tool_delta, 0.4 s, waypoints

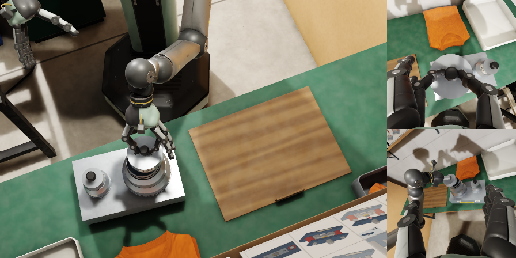R -381 1145 627, 55 50 -67, -83 37 -41, 126, tips 0 -75 145, 23 74 147, 0 74 147, -23 74 147. L -151 1339 408, -2 77 -64, -100 0 2, 20, tips 0 20 144, 23 -77 145, 0 -18 145, -23 -79 145. Base. Camera 1642, -1 94 33, 100 1 0

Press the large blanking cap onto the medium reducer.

R500498500500500500500 L493509522500500500486t500470484i500499500m500544471r500500500 B500500500
